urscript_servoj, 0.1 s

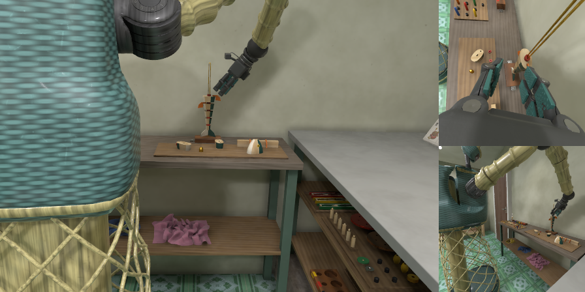R joints 134 46 9 89 3 -44 -100, 801 -439 251, 23 59 -77, 93 -37 0, 45. Torso joints 722. Base. Camera -826 -316 463, 96 -7 -28, -6 -100 3
servoj([2.3333, 0.8033, 0.1516, 1.5517, 0.0502, -0.7643, -1.7382])
rq_move(152)
set_torso([0.722])
set_base([0.000, 0.000, 0.0000])

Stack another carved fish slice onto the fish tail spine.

servoj([2.3625, 0.8193, 0.1133, 1.6434, 0.0806, -0.6027, -1.6703])
